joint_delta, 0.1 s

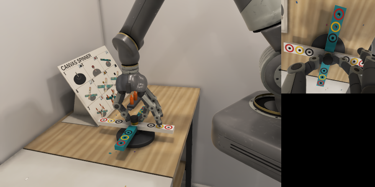R joints -30 24 -9 120 -6 42 143, 484 171 93, 1 -1 -100, -72 -69 0, 24, tips 0 -26 176, 30 95 176, 0 21 178, -30 95 176. Torso joints 759. Base. Camera -157 606 508, 74 -55 -39, -61 -79 -6

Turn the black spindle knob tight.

R499497499503501500504485t500513495i500500500m500480492r500500500
